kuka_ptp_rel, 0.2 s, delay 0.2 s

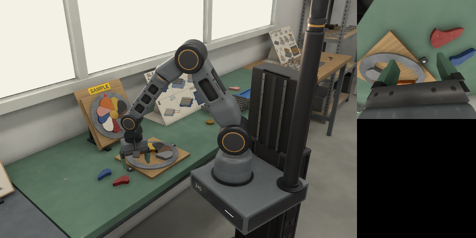R joints 47 23 121 -1 35 -126, 321 -285 63, 0 -2 -100, 98 -18 0, 86. Torso joints 514. Base. Camera 753 708 755, -49 -76 -43, -84 55 -2

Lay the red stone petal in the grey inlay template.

PTP_REL {A1 -2.23, A2 2.31, A3 -2.38, A4 -0.02, A5 -0.41, A6 -0.78}
